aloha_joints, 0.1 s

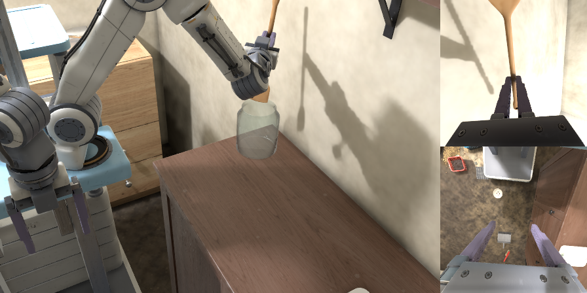R joints -45 14 107 0 59 45, 550 87 249, 0 0 -100, 0 100 0, 80. L joints 69 26 118 -107 78 142, 238 698 361, -74 67 -1, -67 -74 8, 10. Torso joints 703. Camera 1106 104 825, -70 36 -62, 46 89 0
[1.196, 0.462, 2.062, -1.865, 1.355, 2.479, 0.13, -0.788, 0.248, 1.866, 0.000, 1.027, 0.787, 1.00, 0.703]

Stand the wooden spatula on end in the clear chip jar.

[1.216, 0.492, 2.035, -1.850, 1.379, 2.520, 0.00, -0.788, 0.249, 1.866, 0.000, 1.027, 0.787, 1.00, 0.703]
